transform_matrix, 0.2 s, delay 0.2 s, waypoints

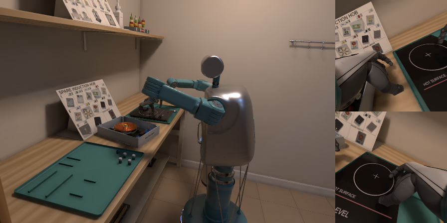R 566 -238 65, -2 33 -94, 100 -4 -3, 39, tips 16 7 125, 23 87 125, 5 34 76. L 550 -27 76, 3 -33 -94, -99 -12 1, 41, tips 17 -7 124, 23 -91 125, 6 -35 76. Base. Camera 57 1163 529, 26 -91 -32, -95 -30 6
right matrix: 0.047 0.999 -0.015 0.566 0.944 -0.040 0.329 -0.238 0.328 -0.030 -0.944 0.065; gripper: 0.039; thumb: 0.016 0.007 0.125; index: 0.023 0.087 0.125; middle: 0.005 0.034 0.076
left matrix: 0.113 -0.993 0.028 0.550 -0.938 -0.116 -0.327 -0.027 0.328 0.011 -0.944 0.076; gripper: 0.041; thumb: 0.017 -0.007 0.124; index: 0.023 -0.091 0.125; middle: 0.006 -0.035 0.076
base: 0.000 0.000 0.000

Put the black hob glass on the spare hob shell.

right matrix: 0.054 0.998 -0.014 0.561 0.941 -0.046 0.335 -0.290 0.334 -0.031 -0.942 0.059; gripper: 0.038; thumb: 0.017 0.007 0.124; index: 0.022 0.088 0.126
left matrix: 0.116 -0.993 0.031 0.547 -0.940 -0.119 -0.320 -0.053 0.321 0.008 -0.947 0.062; middle: 0.005 -0.034 0.077
